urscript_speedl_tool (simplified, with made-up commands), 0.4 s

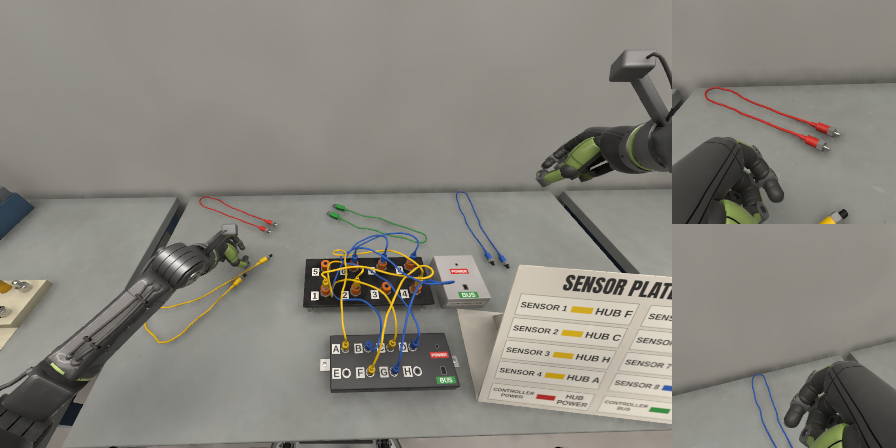R 356 277 366, -36 88 30, 64 0 77, 11, tips 18 29 107, 17 66 108, 7 44 74, -10 40 66, -21 39 59. L -237 559 392, 42 88 21, 47 -1 -88, 13, tips 17 -27 106, 18 -67 108, 6 -43 74, -10 -40 66, -21 -39 59. Base. Head 0 48. Camera 619, 0 74 67, 100 0 0

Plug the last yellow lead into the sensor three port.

right: speedl(in_tool([0.000, 0.001, 0.000, 0.00, 0.00, 0.00]), a=5)
right: rq_move(225)
right: set_thumb([0.000, 0.000, 0.000])
right: set_index([0.000, 0.000, 0.000])
right: set_middle([0.000, 0.000, 0.000])
right: set_ring([0.000, 0.000, 0.000])
right: set_little([0.000, 0.000, 0.000])
left: speedl(in_tool([-0.004, 0.001, 0.017, 0.00, 0.00, 0.00]), a=5)
left: rq_move(220)
left: set_thumb([0.000, 0.000, 0.000])
left: set_index([0.000, 0.000, 0.000])
left: set_middle([0.000, 0.000, 0.000])
left: set_ring([0.000, 0.000, 0.000])
left: set_little([0.000, 0.000, 0.000])
set_base([0.000, 0.000, 0.000])
set_head([0.00, 0.00])
